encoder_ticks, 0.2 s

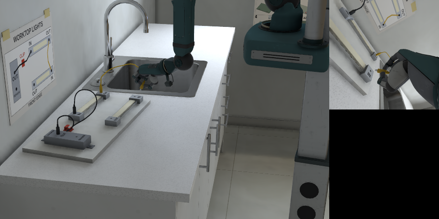R joints 14 71 109 -64 -21, 602 -136 87, 39 -32 -86, 92 6 39, 1, tips 18 35 106, 18 57 108, 6 45 62. Torso joints 935. Base. Camera -142 1762 818, 30 -88 -38, -95 -32 0
2211,2859,3292,1326,1812,1,18,35,106,18,57,108,6,45,62,935,0,0,2048

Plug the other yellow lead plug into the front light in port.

2199,2848,3285,1335,1659,0,18,44,102,20,48,103,6,46,62,935,0,0,2048
